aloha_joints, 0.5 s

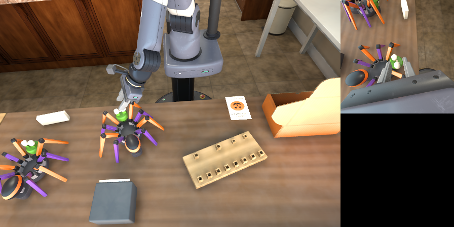R joints 24 32 109 -60 37 98, 396 -275 130, 4 -58 -81, -96 -25 13, 32. Torso joints 511. Base. Camera 876 -65 687, -59 -3 -80, 4 100 -7
[0.417, 0.558, 1.899, -1.049, 0.638, 1.714, 0.30, 0.511, 0.000, 0.000, 0.000]

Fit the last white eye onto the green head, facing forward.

[0.410, 0.578, 1.899, -1.082, 0.639, 1.786, 0.30, 0.511, 0.000, 0.000, 0.000]
